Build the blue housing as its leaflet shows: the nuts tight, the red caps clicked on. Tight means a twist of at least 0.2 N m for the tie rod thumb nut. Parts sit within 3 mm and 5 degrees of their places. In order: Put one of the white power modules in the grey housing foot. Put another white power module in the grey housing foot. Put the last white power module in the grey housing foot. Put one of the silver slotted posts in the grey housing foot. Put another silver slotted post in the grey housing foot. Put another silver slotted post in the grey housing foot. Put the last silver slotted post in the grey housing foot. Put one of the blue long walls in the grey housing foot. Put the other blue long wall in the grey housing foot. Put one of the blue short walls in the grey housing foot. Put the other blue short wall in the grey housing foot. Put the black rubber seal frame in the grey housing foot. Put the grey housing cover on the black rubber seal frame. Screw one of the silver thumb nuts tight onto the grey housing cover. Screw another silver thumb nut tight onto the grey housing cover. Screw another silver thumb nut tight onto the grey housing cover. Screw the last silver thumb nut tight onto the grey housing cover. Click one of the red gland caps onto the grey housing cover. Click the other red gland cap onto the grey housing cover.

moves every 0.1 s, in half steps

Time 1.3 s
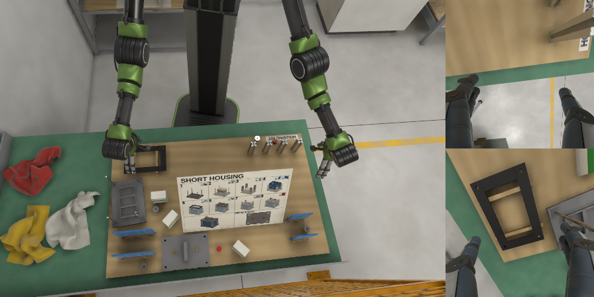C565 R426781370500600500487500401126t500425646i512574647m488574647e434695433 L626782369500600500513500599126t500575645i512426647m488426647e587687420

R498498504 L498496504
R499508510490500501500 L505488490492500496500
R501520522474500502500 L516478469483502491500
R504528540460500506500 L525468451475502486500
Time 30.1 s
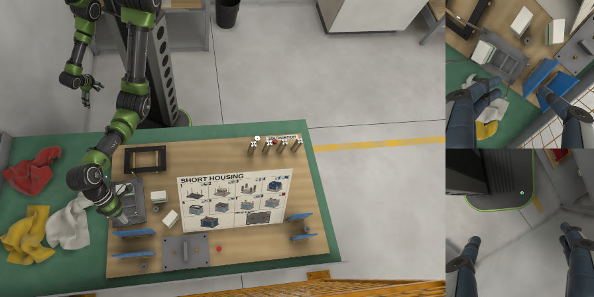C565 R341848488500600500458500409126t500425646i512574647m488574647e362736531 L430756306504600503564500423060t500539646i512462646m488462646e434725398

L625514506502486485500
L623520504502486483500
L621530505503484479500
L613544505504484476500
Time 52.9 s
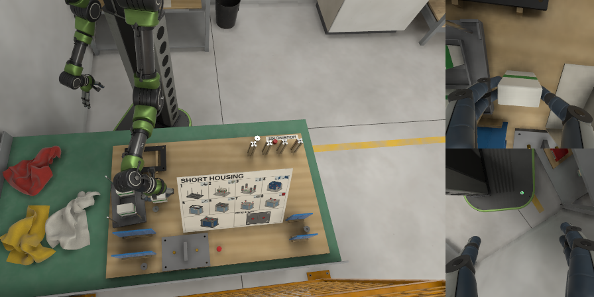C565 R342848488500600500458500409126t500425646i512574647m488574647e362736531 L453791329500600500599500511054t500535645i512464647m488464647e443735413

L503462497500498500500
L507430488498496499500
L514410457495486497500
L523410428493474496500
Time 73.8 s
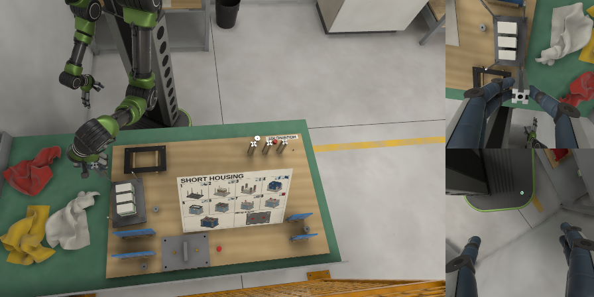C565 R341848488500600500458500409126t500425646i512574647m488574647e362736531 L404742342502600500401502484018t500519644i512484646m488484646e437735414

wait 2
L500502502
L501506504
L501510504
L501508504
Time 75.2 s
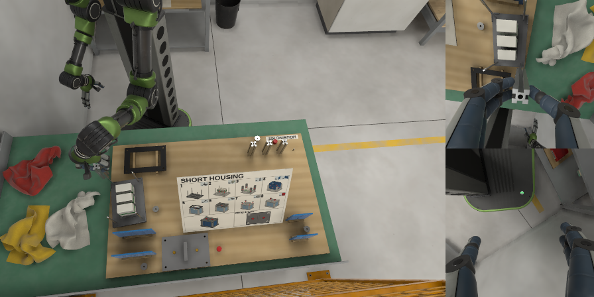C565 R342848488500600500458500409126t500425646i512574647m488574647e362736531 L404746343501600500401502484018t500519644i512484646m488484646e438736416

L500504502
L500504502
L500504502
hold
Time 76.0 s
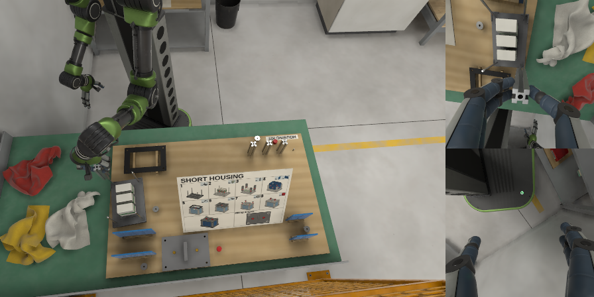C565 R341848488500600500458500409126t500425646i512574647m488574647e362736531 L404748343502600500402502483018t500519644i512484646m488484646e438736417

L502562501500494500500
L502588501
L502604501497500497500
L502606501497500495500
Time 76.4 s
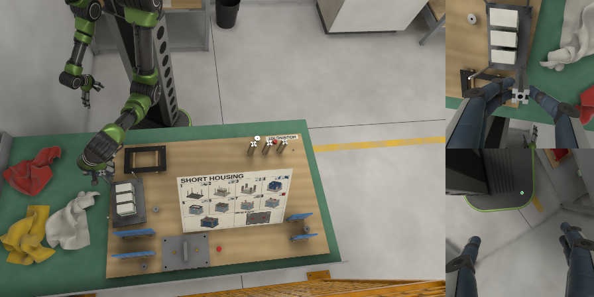C565 R342848488500600500458500409126t500425646i512574647m488574647e362736531 L404763342503600500402503481018t500519644i512484646m488484646e440738423

L500588502
L500564502497500497500
L500540502
L503524503
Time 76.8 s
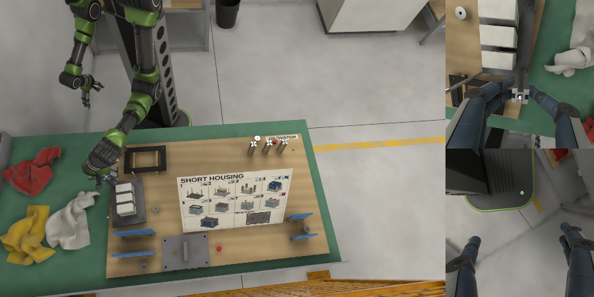C565 R341848488500600500458500409126t500425646i512574647m488574647e362736531 L404775342505600499402504481018t500519644i512484646m488484646e440740427

L500514502498500500500
L500508502
L500504502503500505500
L499500504507500511500
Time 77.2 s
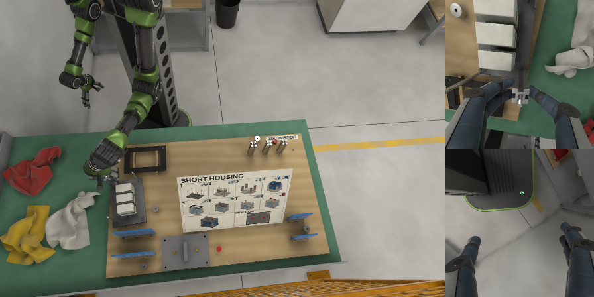C565 R341848488500600500458500409126t500425646i512574647m488574647e362736531 L404777343503600500402503481018t500519644i512484646m488484646e441740428

L500500502
hold
L500500502500500502500
hold
hold
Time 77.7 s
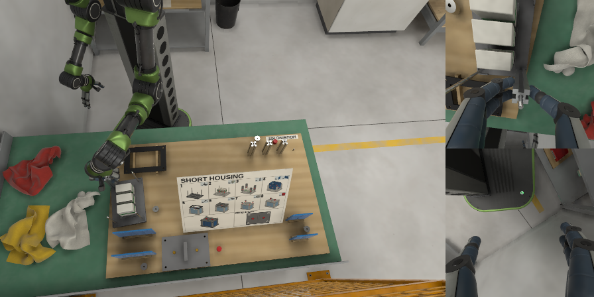C565 R342848488500600500458500409126t500425646i512574647m488574647e362736531 L404777343499600502402500481018t500519645i512484646m488484646e441740427

Lt500491497i500510496m500509497
Lt500497499i500503499m500503499
Lt500501500i500499500m500499500
Lt500502500i500498500m500498500
Lt500503500i500497500m500497500
Lt500504500i500496500m500496500
Lt500512500i500487500m500487500
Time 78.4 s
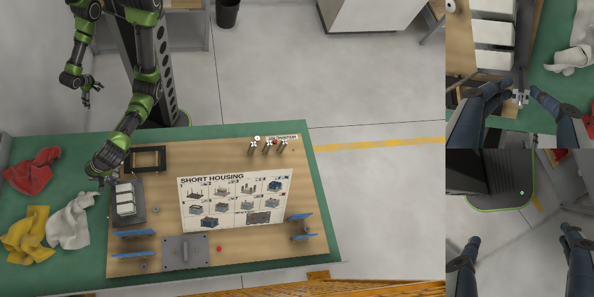C565 R341848488500600500458500409126t500425646i512574647m488574647e362736531 L404777343499600502402500481026t500523645i512481646m488480647e441740427

Lt500512500i500486500m500486500
hold
Li500494500m500494500
Lt500501501
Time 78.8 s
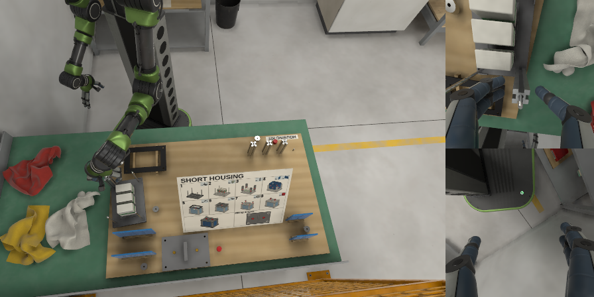C565 R341848488500600500458500409126t500425646i512574647m488574647e362736531 L404777343499600502402500481050t500535645i512467647m488467647e441740427

hold
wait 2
L500492502
L500464502
L503430503
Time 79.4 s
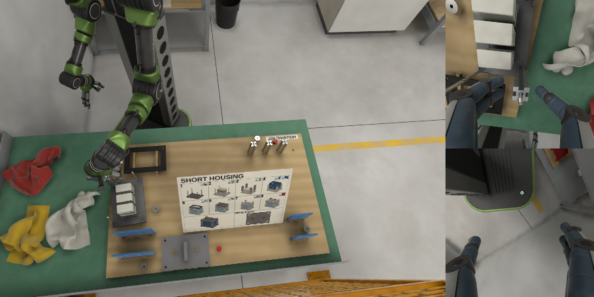C565 R341848488500600500458500409126t500425646i512574647m488574647e362736531 L404774343499600502402500481051t500535646i512466647m488466647e441740427

L516404506500496500500
L536402514500490500500
L571424521500482500500
L600452529500474500500
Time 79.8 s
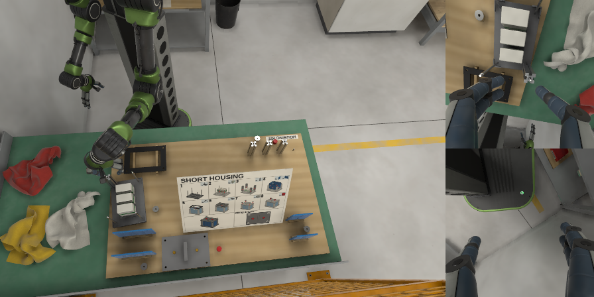C565 R341848488500600500458500409126t500425646i512574647m488574647e362736531 L411759345499600501403499474051t500535646i512466647m488466647e442739425

L620476534500468498500
L627488536500466498500
L629496536500468498500
L629498536500468498500
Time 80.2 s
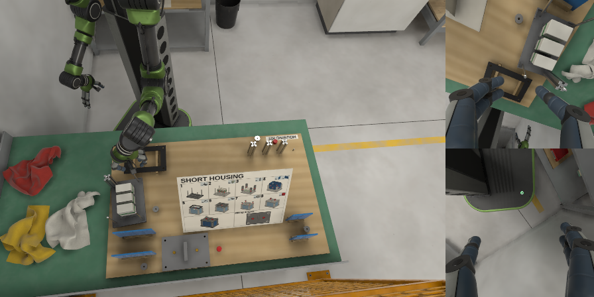C565 R342848488500600500458500409126t500425646i512574647m488574647e362736531 L433757350499600501410499456051t500535646i512466647m488466647e447741433

L629498536500468498500
L629498536500466498500
L628500534500466498500
L629500536500466498500
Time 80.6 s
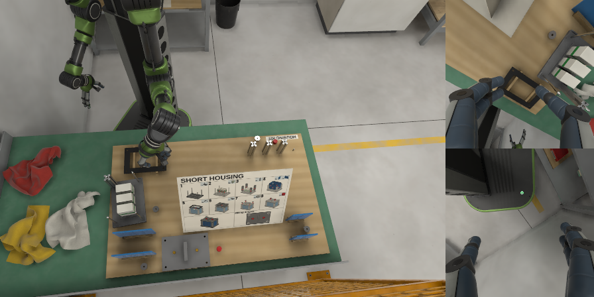C565 R342848488500600500458500409126t500425646i512574647m488574647e362736531 L455757356499600500421499439051t500535646i512466647m488466647e450742439

L629500536501468498500
L629500536501468498500
L628500534501468498500
L628500534500466498500
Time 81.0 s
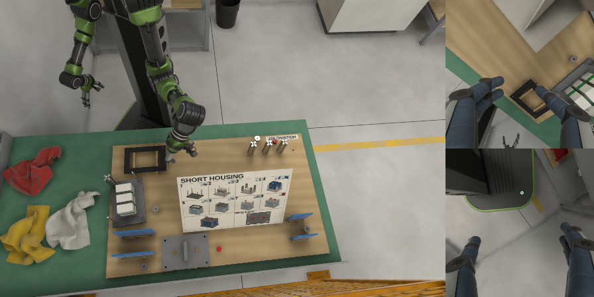C565 R342848488500600500458500409126t500425646i512574647m488574647e362736531 L478757362499600500434499425051t500535646i512466647m488466647e453743441

L628500534500466498500
L629500536500466498500
L628500534501468498500
L628500534501468498500
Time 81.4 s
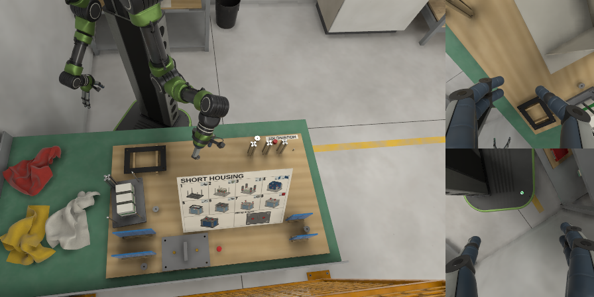C565 R342848488500600500458500409126t500425646i512574647m488574647e362736531 L500757368499600500451499413051t500535646i512466647m488466647e457742440

L628500534501468498500
L628498534500466498500
L627500536500466498500
L627500536500466498500
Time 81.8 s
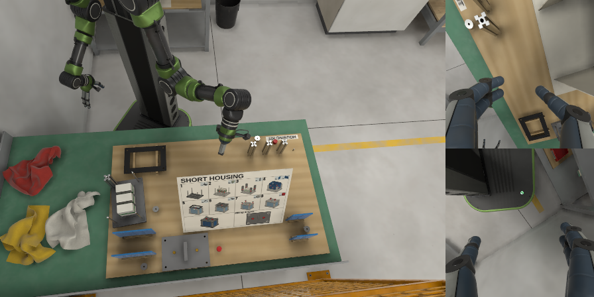C565 R342848488500600500458500409126t500425646i512574647m488574647e362736531 L519757373499600500466499406051t500535646i512466647m488466647e466740438

L628500534501466498500
L628498534501466498500
L626500534500468498500
L627502536500468498500
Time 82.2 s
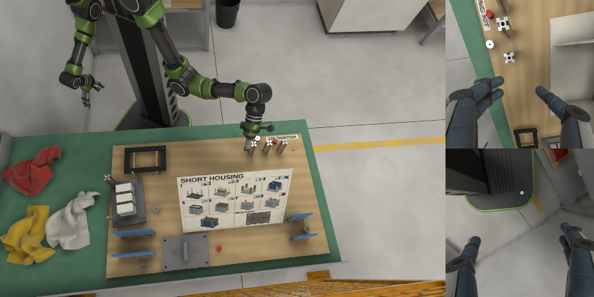C565 R342848488500600500458500409126t500425646i512574647m488574647e362736531 L542757379499600500486500401051t500535646i512466647m488466647e476737436

L624504535500468498500
L620508534501468498500
L607520531500472498500
L587532526500476498500
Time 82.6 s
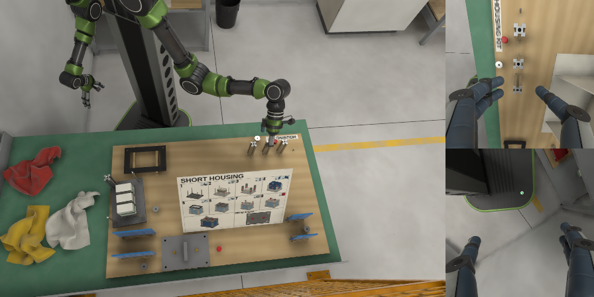C565 R342848488500600500458500409126t500425646i512574647m488574647e362736531 L565760385499600500507500400051t500535646i512466647m488466647e488732435

L556544517
L524550506
L504542501
L498526500
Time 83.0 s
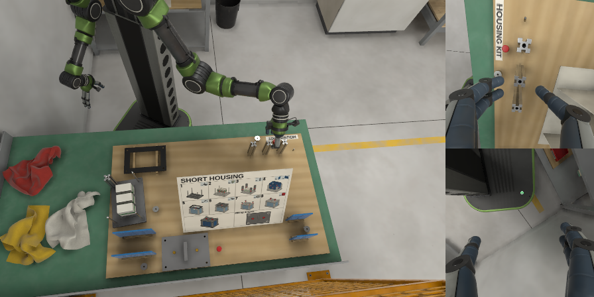C565 R342848488500600500458500409126t500425646i512574647m488574647e362736531 L570768386500600500511500401051t500535646i512466647m488466647e490731435

L496512501
hold
hold
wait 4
L496498499
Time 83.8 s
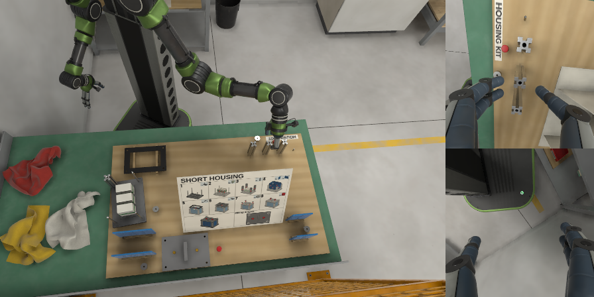C565 R342848488500600500458500409126t500425646i512574647m488574647e362736531 L570769386500600500511500401051t500535646i512466647m488466647e490731435

hold
hold
hold
L498512500t500495500i500504500m500504500
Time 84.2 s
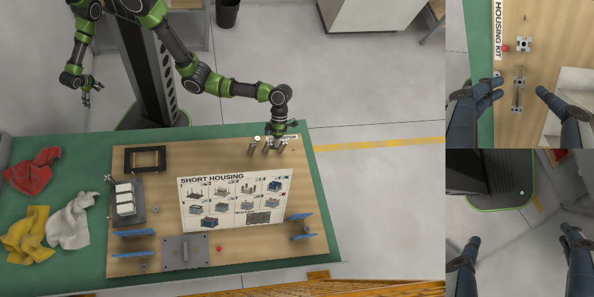C565 R342848488500600500458500409126t500425646i512574647m488574647e362736531 L570769386500600500511500401051t500535646i512466647m488466647e489732435

L498528500i500505500m500505500
L498542500t500494500i500505500m500505500
L498544500t500494500i500505500m500505500
L498540500t500494500i500505500m500505500
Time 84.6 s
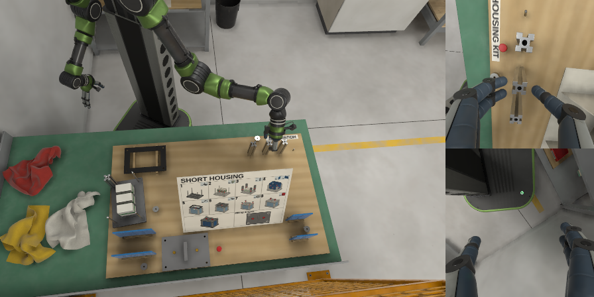C565 R342848488500600500458500409126t500425646i512574647m488574647e362736531 L569776386500600500511500401038t500527646i512472647m488472647e489732436

L498530500t500494500i500505500m500505500
L499520502t500494500i500505500m500505500
L499512502t500494500i500505500m500505500
L499506502t500494500i500505500m500505500
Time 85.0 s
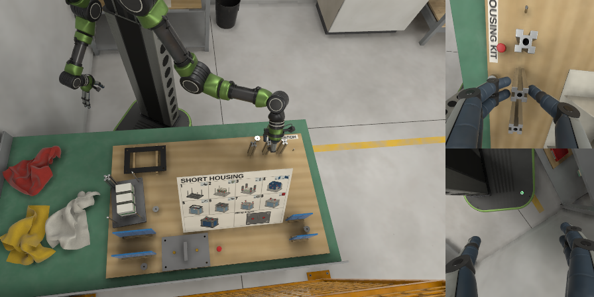C565 R342848488500600500458500409126t500425646i512574647m488574647e362736531 L570780386500600500511500401025t500520646i512478647m488478647e488732436

L498502500t500494500i500505500m500505500
Lt500494500i500505500m500505500
Lt500498499i500501500m500501500
Lt500492496i500505498m500505498
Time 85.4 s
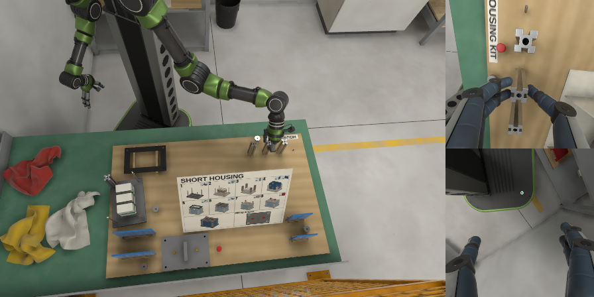C565 R342848488500600500458500409126t500425646i512574647m488574647e362736531 L569780386500600500511500401021t500518646i512480647m488480647e488732436

Lt500487494i500509496m500509496
Lt500484493i500512495m500512495
Li500512496m500512496
Lt500486494
L498492500
